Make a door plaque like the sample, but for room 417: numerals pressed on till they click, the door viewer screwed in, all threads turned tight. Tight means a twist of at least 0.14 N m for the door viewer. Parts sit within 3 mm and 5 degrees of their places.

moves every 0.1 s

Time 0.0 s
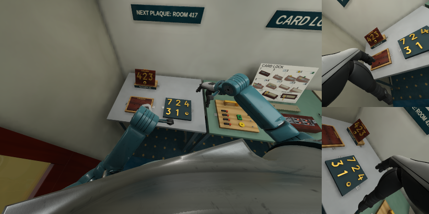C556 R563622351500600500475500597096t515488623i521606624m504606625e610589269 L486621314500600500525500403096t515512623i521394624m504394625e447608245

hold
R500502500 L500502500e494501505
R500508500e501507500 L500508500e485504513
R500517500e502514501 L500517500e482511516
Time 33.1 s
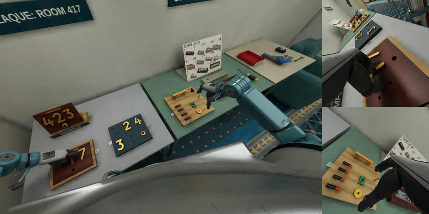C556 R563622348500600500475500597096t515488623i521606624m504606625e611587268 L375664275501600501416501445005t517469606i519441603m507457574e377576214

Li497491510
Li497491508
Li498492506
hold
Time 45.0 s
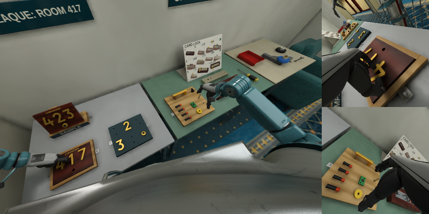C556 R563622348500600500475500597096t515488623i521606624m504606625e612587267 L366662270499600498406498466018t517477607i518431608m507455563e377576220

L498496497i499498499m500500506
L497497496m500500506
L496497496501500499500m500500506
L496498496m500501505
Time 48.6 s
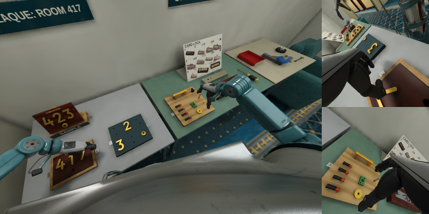C556 R563622348500600500475500597096t515488623i521606624m504606625e612587268 L402654283499600499408499461024t516480607i516426607m507456574e376573215

L550499521501498500500
L550500521501498500500
L551501521500498500500
L551501520500498500500
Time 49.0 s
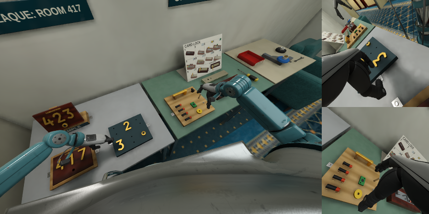C556 R563622348500600500475500597096t515488623i521606624m504606625e612587268 L425654293498600499409498458024t516480607i516426607m507456574e381581221

L551501520500498500500
L550502520500498500500
L551503521500498500500
L551504521500498500500
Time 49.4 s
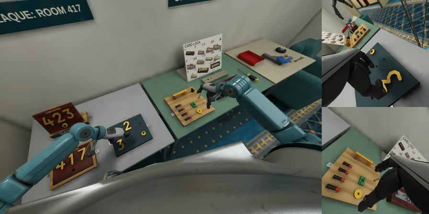C556 R563622348500600500475500597096t515488623i521606624m504606625e612587268 L447655301498600499410498456024t516480607i516426607m507456574e390590231

L550505520500498500500
L549507520500498500500
L549508519501498500500
L544509517501498500500
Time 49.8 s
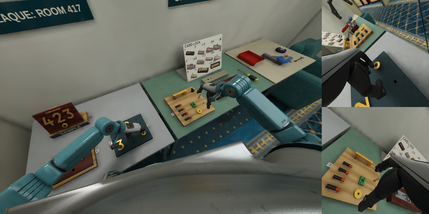C556 R563622348500600500475500597096t515488623i521606624m504606625e612587267 L467658309498600499412498453024t516480607i516426607m507456574e404598241

L532510513
L520509508500499500500
L509506503
hold
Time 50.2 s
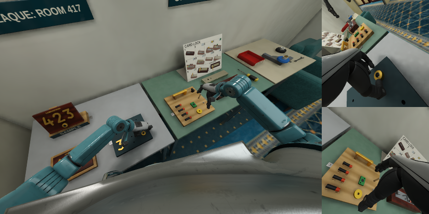C556 R563622348500600500475500597096t515488623i521606624m504606625e612587267 L474661312498600499412498452024t516480607i516426607m507456574e413601246

hold
hold
L499501500501500499500
L499502500501500498500
L499506499
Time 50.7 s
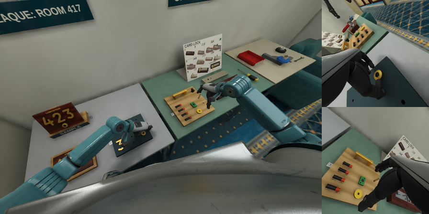C556 R563622348500600500475500597096t515488623i521606624m504606625e612587267 L474662312499600500412499452024t516480607i516426607m507456574e412601245

L499509500
L500509500
L500506500
hold
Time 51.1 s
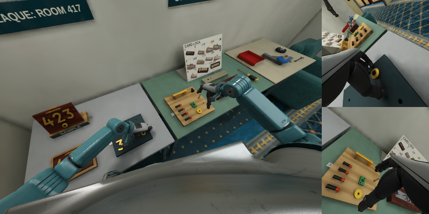C556 R563622348500600500475500597096t515488623i521606624m504606625e612587267 L474665312500600500412500452024t516480607i516426607m507456574e413602245

hold
Lt500499499i500503500
Lt501497499i501505500
hold
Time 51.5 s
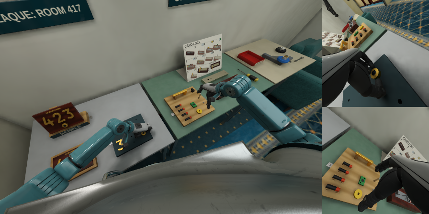C556 R563622348500600500475500597096t515488623i521606624m504606625e612587267 L474665312500600500412500452021t517479606i517429607m507456574e413602245

Lt500497500i500505500
Li500505500
Lt500497500i500505500
Lt501497500i501505500
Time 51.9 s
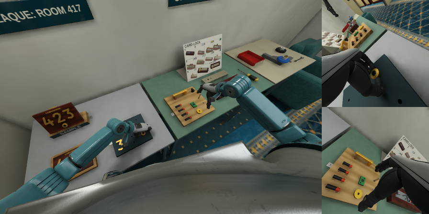C556 R563622348500600500475500597096t515488623i521606624m504606625e612587267 L474665312500600500412500452015t517475606i517434608m507456574e413602245

Lt501497500i500500501
Lt500501500i500501500
Lt500499499i501503498
Lt500496498i501506497m500500497
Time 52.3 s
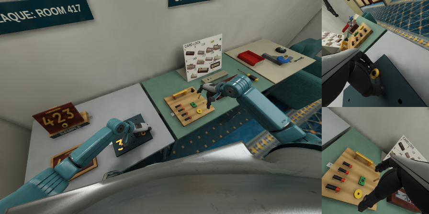C556 R563622348500600500475500597096t515488623i521606624m504606625e612587268 L474665312500600500412500452014t517475606i518435608m507456574e413602245

Lt500494498i501506497
Lm500500497
L500497500t500496499i501507498m500500497
L500494500t500498500i501505499m500500497
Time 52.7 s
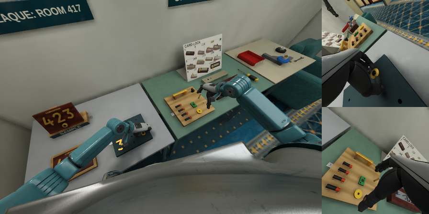C556 R563622348500600500475500597096t515488623i521606624m504606625e612587267 L474664312500600500412500452012t517473606i518435608m507456569e413602245

L500490500t500499499m500500497
L500487500m500500497
L500483500i500504498
L500481500
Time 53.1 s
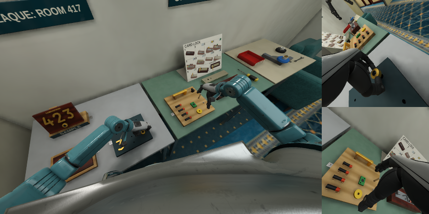C556 R563622348500600500475500597096t515488623i521606624m504606625e612587267 L474658312500600500412500452013t517473606i517435608m507456566e411601245

L500487500
L500495500
L500499500
hold
hold
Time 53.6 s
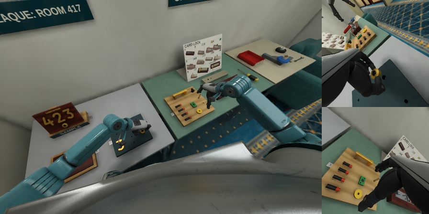C556 R563622348500600500475500597096t515488623i521606624m504606625e612587267 L474656312500600500412500452013t517473606i517435608m507456566e410600245

L492496495500497500500
L483491490500493500500
L469490482500489499500
L459491477500486499500
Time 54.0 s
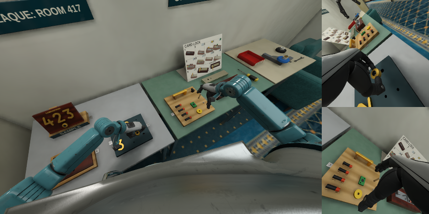C556 R563622348500600500475500597096t515488623i521606624m504606625e612587267 L467653308500600500417500445013t517473606i517435608m507456566e405599238

L453494474500484500500i501505498
L452495473500484500500t499498499
L452496472500484500500t499497499i501506497m500499498
L452497472500484500500i501507497
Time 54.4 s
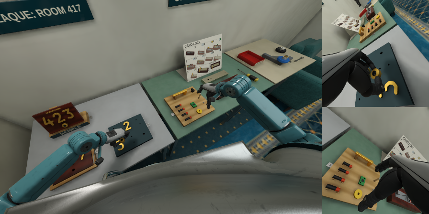C556 R563622348500600500475500597096t515488623i521606624m504606625e612587267 L445651295501600500434501425013t517473607i517435608m507456565e392593220

L451498472500484500500t500496498m500499498
L451498473499484500500t500495497i501508496
L452499473499484501500m500500499
L452500473500484501500t500495498
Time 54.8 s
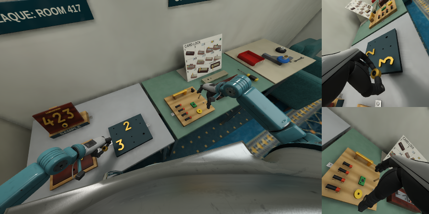C556 R563622348500600500475500597096t515488623i521606624m504606625e612587267 L425650284500600500453500412013t517473607i517435608m507455563e382580205

L452500472500484500500t500497498i501507497
L451501472500484500500t500499499i501505498
L451502472500483500500i501504498m500500501
L451503472499483500500i501505498m500500502
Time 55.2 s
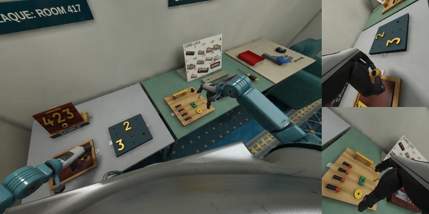C556 R563622348500600500475500597096t515488623i521606624m504606625e612587267 L407650274501600501472501404013t517473607i518435608m507455563e376564194

L453505472499484500500
L455507474499485501500t499498499
L464509479500488501500i501506497m500500499
L475510485500491501500t499497498i501507497
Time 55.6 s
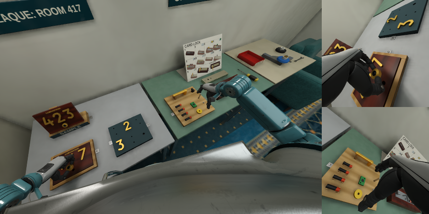C556 R563622348500600500475500597096t515488623i521606624m504606625e612587268 L388653263501600500494500400013t517473607i518435608m507455564e377557187

L487507492t500496498
L496503497499498500500t500497498i501506497m500500499
Lt500499499i501505498
Lm500500501
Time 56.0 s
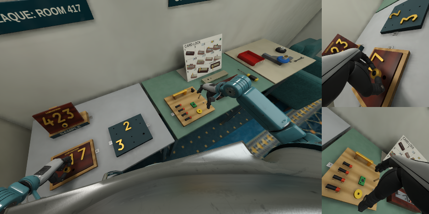C556 R563622348500600500475500597096t515488623i521606624m504606625e612587267 L386654262501600500497500400013t517473607i517435608m507455563e377557186

hold
Lm500501502e505505494
Le510511489
Le512514488
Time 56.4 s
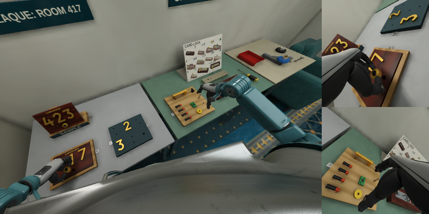C556 R563622348500600500475500597096t515488623i521606624m504606625e612587267 L386655262501600500497500400012t517473607i518435608m507456565e379560184

Le514516488
L500500501e517518486
Le521522486
Le525525486
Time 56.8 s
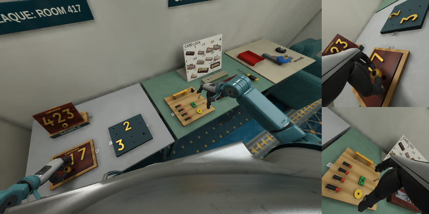C556 R563622348500600500475500597096t515488623i521606624m504606625e612587267 L386655262501600500497500400012t517473607i518435608m507456565e386567178

Le527526487
hold
Le509508496
hold
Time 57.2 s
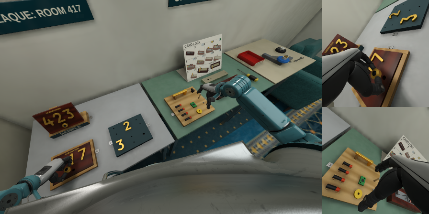C556 R563622348500600500475500597096t515488623i521606624m504606625e612587267 L386655262501600500497500400012t517473607i518435608m507456565e393574175

hold
hold
hold
L500503500
L500505500
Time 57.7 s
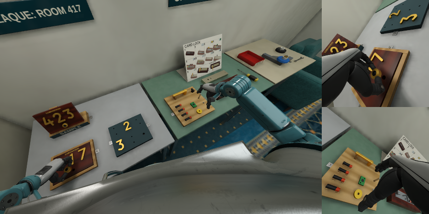C556 R563622348500600500475500597096t515488623i521606624m504606625e612587267 L386655262501600500497500400012t517473607i518435608m507456565e394575175

L500506500
L500506500
L500506500
L501506500
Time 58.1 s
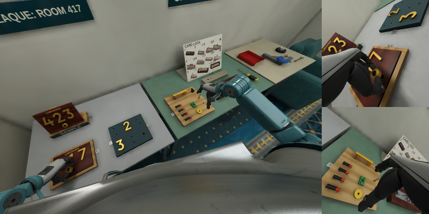C556 R563622348500600500475500597096t515488623i521606624m504606625e612587267 L386658262501600500497500400012t517473607i518435608m507456565e394576176

L500505500
L500506500
L500506500
L500505500
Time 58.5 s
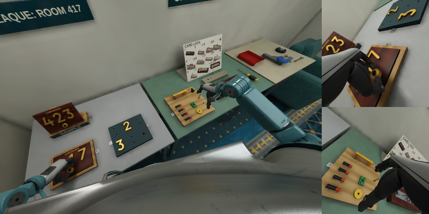C556 R563622348500600500475500597096t515488623i521606624m504606625e612587267 L386661262501600500497500400012t517473607i518435608m507456565e394577177

L499503502
L499502502
L499502500
L500502498
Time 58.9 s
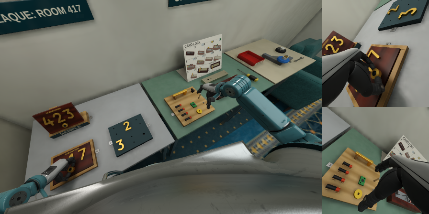C556 R563622348500600500475500597096t515488623i521606624m504606625e612587267 L386661263501600500497500400012t517473607i518435608m507456565e394578178

L501504499
L500505501
L500506501
L500505500
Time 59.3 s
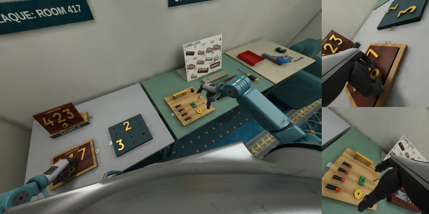C556 R563622348500600500475500597096t515488623i521606624m504606625e612587268 L386663263501600500497500400013t517473607i518435608m507456565e394579178

L500500500
Lt500498499m500499500
Lm500499499
hold
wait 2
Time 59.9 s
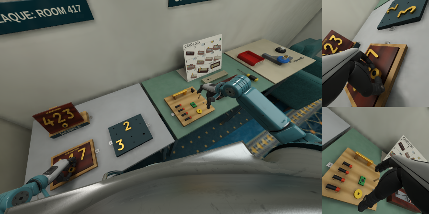C556 R563622348500600500475500597096t515488623i521606624m504606625e612587267 L386663263501600500497500400013t517473607i518435608m507455564e394579178

L501500500500513500500t499499499
L500500500500526500500e467477521
L499501500500532500500m500500501e478488520
L500501500500538500500t500498499
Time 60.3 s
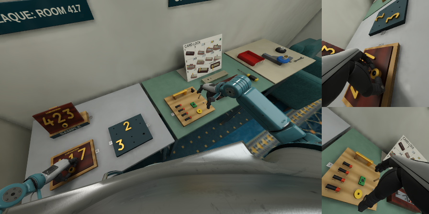C556 R563622348500600500475500597096t515488623i521606624m504606625e612587267 L386663262500600499469499405013t517474606i518435608m507455565e386573184

L501500500500549500500t500497499i501506498m500500499
L501500500501556499500t499496498i501506497
L501500500501559499500i501507497
L501500500500559500500t499495498i501508496m500500499
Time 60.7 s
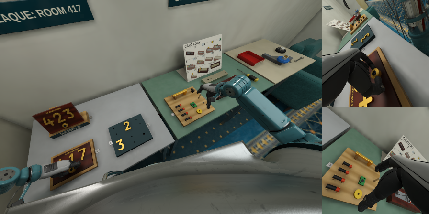C556 R563622348500600500475500597096t515488623i521606624m504606625e612587267 L386663263500600500413501451013t517473606i517435608m507455564e383578197

L501500500500559500500
L501500499500558500500
L501500499500558500500
L501500500500546501500t500498499i501504498
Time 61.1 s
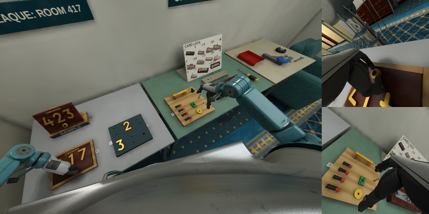C556 R563622348500600500475500597096t515488623i521606624m504606625e612587267 L386663262501600500405501531013t517473607i517435608m507455563e382582215

Lt501500500i500501500
L501501501500493500500t500501500i500499500
L500501501500465500500t499502500i500498500
L500501501499448500500t499503500i500497500
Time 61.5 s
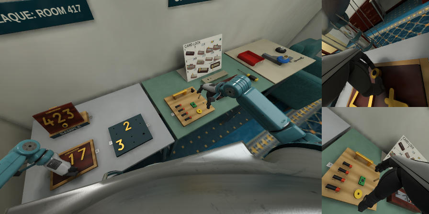C556 R563622348500600500475500597096t515488623i521606624m504606625e612587267 L386663262501600500408500539014t518474607i517434608m507455563e382582215

L499500501499443500500t499503500i499497500
L499500501500442500500t499504500i499497500
L499500500501442500500t500501500m500501504
L498500500500443500500i500499499m500500506e505484457
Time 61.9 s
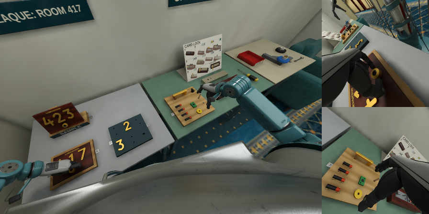C556 R563622348500600500475500597096t515488623i521606624m504606625e612587267 L386663263500600500413500451020t516478607i517430609m507456564e383579198

L498500500500444501500m500500506
L499500500500448501500t501495499i501506499m499500508
L500499499501456500500t501494500i501505500e505488477
L501499500502464500500i501505500e518505477
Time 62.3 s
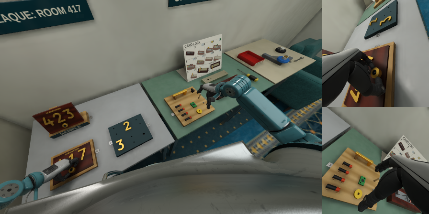C556 R563622348500600500475500597096t515488623i521606624m504606625e612587267 L385663262500600499467499405014t517474607i517433608m506456573e384572185

L501499501501469500500t500499500i500499500m500500501
L500499500501480500500t500500499i500502499m500500499
L500500500500496500500t500497498i500504498m500500497
L501501501500514500500t501495497i501507497e481487512
